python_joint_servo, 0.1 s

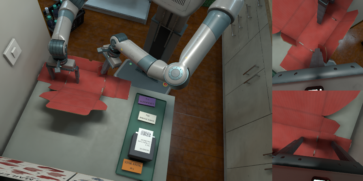R joints 33 35 -39 88 45 -90 5, 615 -309 866, 9 4 -100, 42 -91 0, 128. L joints 65 1 -106 101 44 -75 83, 464 -152 899, 26 -17 -95, -45 -89 4, 0. Torso joints 892. Base. Camera 960 188 1909, -44 -10 -89, -51 85 15
right.servo_j([0.570, 0.612, -0.686, 1.543, 0.793, -1.563, 0.095])
right.gripper.move(0.128)
left.servo_j([1.133, 0.026, -1.842, 1.760, 0.769, -1.308, 1.450])
left.gripper.move(0.000)
torso.move(0.892)
base.move(0.000, 0.000, 0.000)

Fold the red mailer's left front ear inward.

right.servo_j([0.557, 0.609, -0.694, 1.522, 0.787, -1.543, 0.080])
left.servo_j([1.174, 0.114, -1.889, 1.883, 0.774, -1.267, 1.316])
torso.move(0.891)
